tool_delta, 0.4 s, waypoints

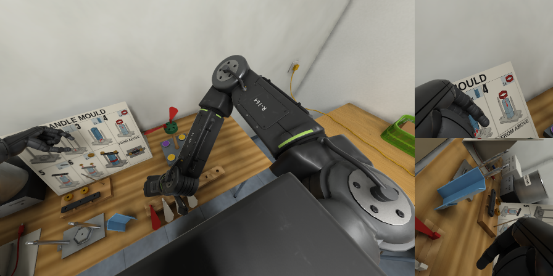R -176 521 150, -10 94 33, -98 -4 -18, 8, tips 13 25 104, 13 54 105, 5 37 62, -8 34 55, -18 32 50. L -437 360 243, 53 82 21, 26 7 -96, 16, tips 13 -19 105, 13 -60 106, 5 -36 62, -9 -33 56, -18 -33 50. Base. Head -27 54. Camera 653, 0 81 59, 100 0 0

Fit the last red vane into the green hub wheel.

R563550536491498462499t500500500i500500500m500500499r500500500l500500500 L500500500500500500499t501500500i500501500m500500500r500500500l500500500 B500500500
